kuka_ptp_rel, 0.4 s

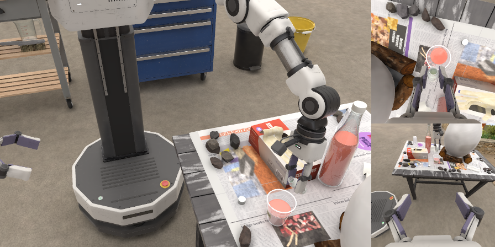R joints 113 19 77 62 -67 28, 646 -210 284, 13 88 -46, 99 -6 16, 96. L joints 92 14 33 15 -51 78, 757 375 145, 20 -16 -97, -97 -20 -16, 25. Torso joints 723. Camera 1215 -38 803, -74 21 -64, 27 96 0

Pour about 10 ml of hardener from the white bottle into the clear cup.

L: GRIP(20.4)
